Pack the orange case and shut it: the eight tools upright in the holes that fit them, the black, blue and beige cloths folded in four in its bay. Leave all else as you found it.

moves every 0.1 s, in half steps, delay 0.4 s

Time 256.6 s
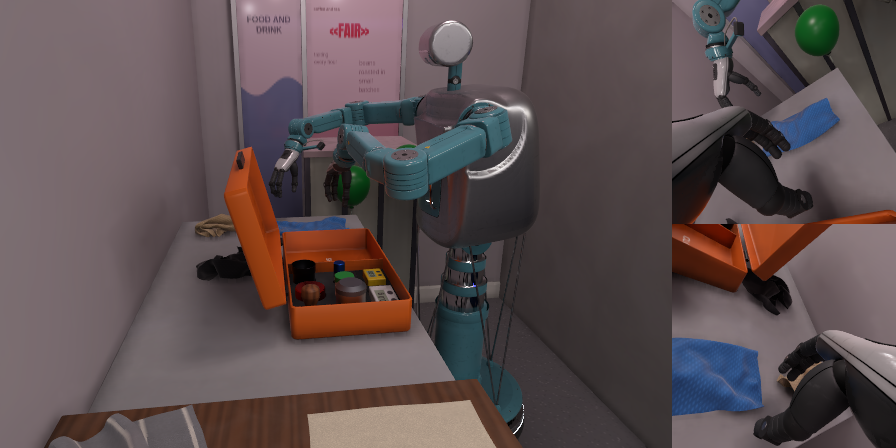C518 R459604655500600501439501421061t515509625i521585625m504585625e521547727 L503595600500600500547500412055t515488625i521418626m504418626e539556511

R506510474500536500500
R504510474500536500500
R504518476498536500500
R504526478498534500500
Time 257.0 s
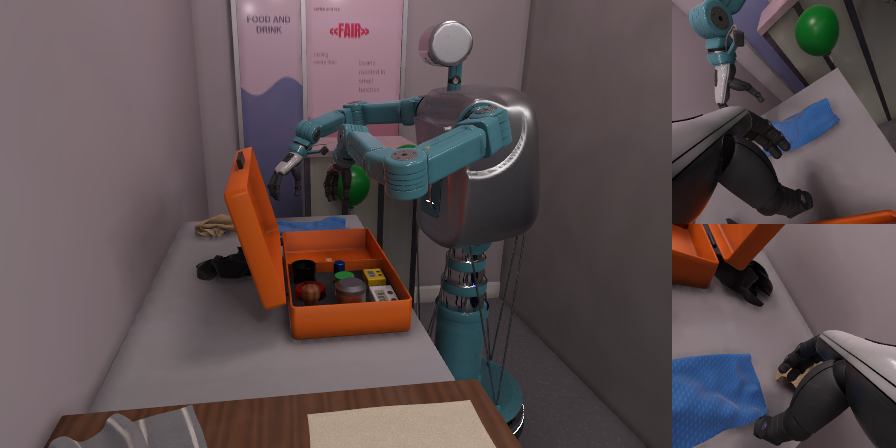C518 R460605650500600501421500439061t515509625i521585625m504585625e519547725 L503595600500600500547500412055t515488625i521418626m504418626e539556511

R504536480500534502500
R504544480500536502500e484524464
R504548482500534500500
R502550486500528500500
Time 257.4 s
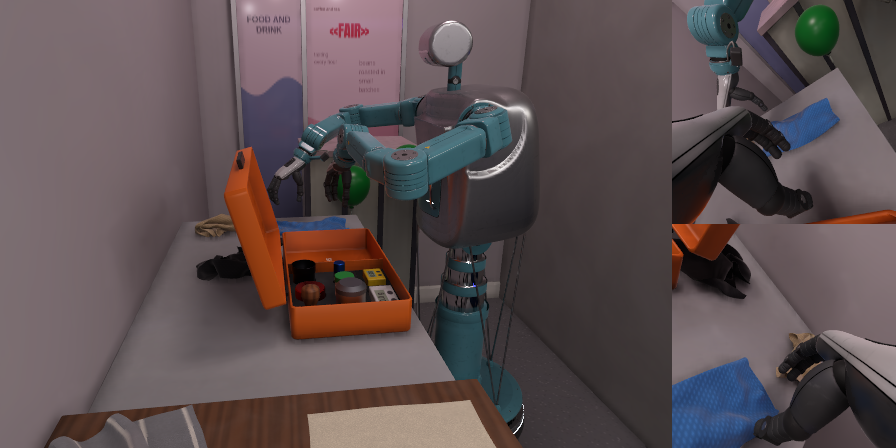C518 R461609645500600500408500462061t515508625i521585625m504585625e516550721 L503595600500600500547500412055t515488625i521418626m504418626e539556511

R502550492500518500500
R500546496
R500538498
R500528500
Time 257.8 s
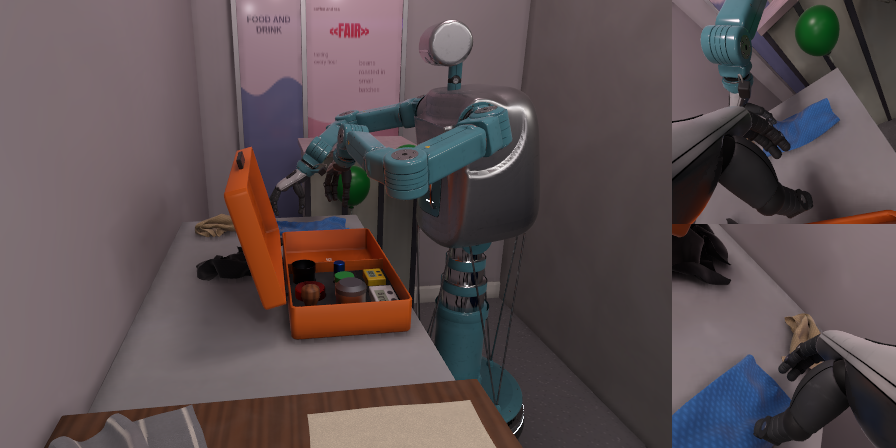C518 R462618641500600500401500486061t515508625i521585625m504585625e513555713 L503595600500600500547500412055t515488625i521418626m504418626e539556511

R500516500
hold
hold
hold
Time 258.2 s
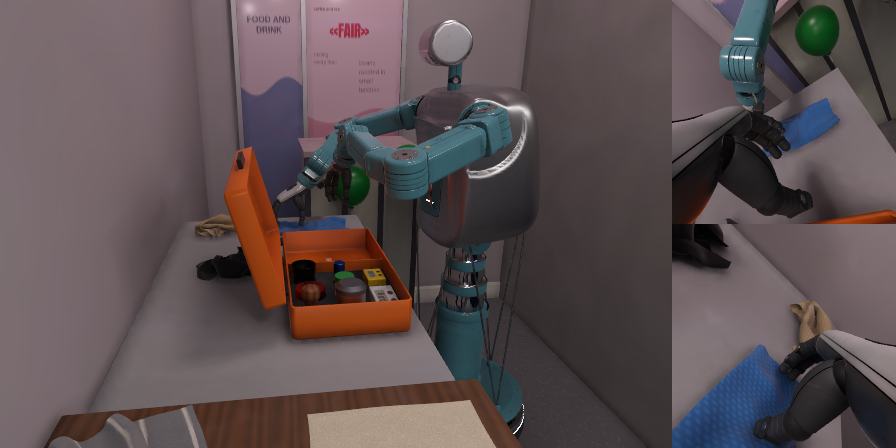C518 R462627640500600500400500491061t515508625i521585625m504585625e513561709 L503595600500600500547500412055t515488625i521418626m504418626e539556511

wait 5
R500504500
R500506500
R502508500
R500508500
R500508500
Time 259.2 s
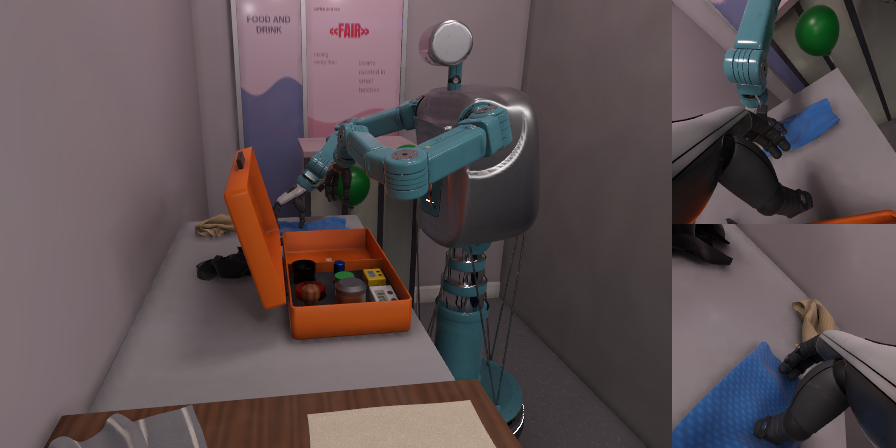C518 R462628640500600500400500491061t515508625i521585625m504585625e513562709 L503595600500600500547500412055t515488625i521418626m504418626e539556511

hold
hold
hold
Rt501505500i500495500m500495500
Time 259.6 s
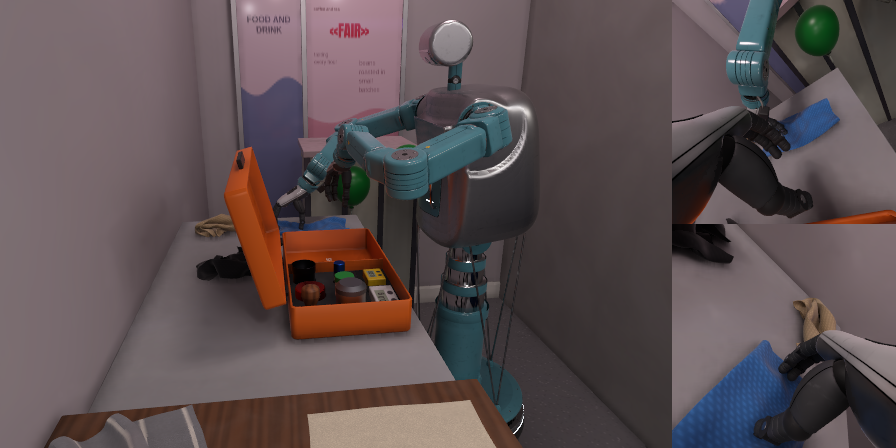C518 R462629640500600500400499491062t515508625i521585625m504585625e513563709 L503595600500600500547500412055t515488625i521418626m504418626e539556511

hold
Ri500495500
Rt500505500i500495500m500495500
Ri500495500m500495500
Rt500504500i500495500
Rt500504500i500495500m500496500
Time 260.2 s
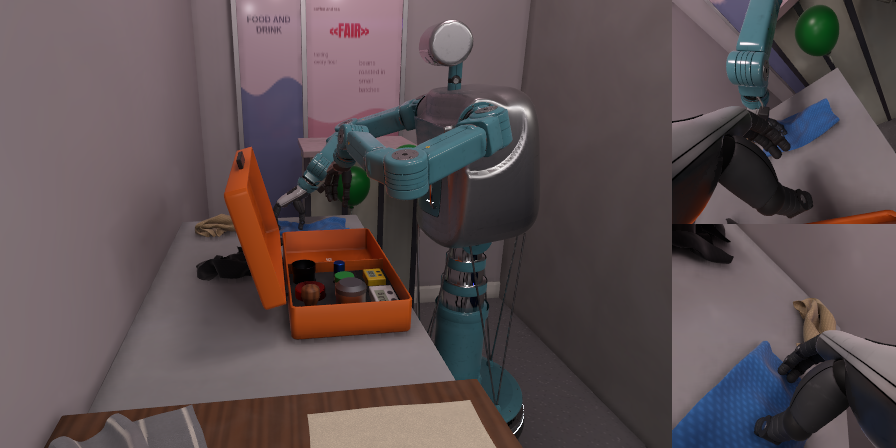C518 R462629640499600500400499491056t515510625i521581625m504581625e513563709 L503595600500600500547500412055t515488625i521418626m504418626e539556511

Rt500505500i500495500m500496500
Ri500495500m500496500
Rt500505500i500495500m500496501
Rt500505500i500495500m500496501
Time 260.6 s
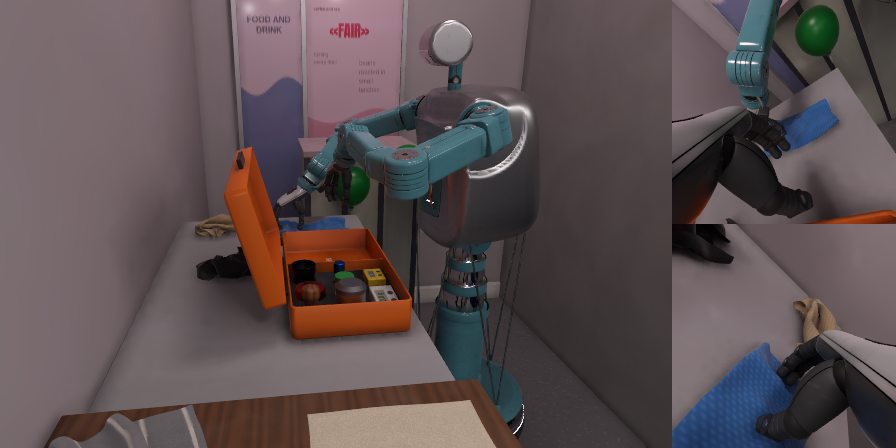C518 R462629640499600500400499491049t515513625i521577625m504577625e513563709 L503595600500600500547500412055t515488625i521418626m504418626e539556511

Rt500505500i500495500m500496500
Rt500506500i500495500m500495500
Rt500506500i500495500m500495500
Rt501506500i500495500m500495500
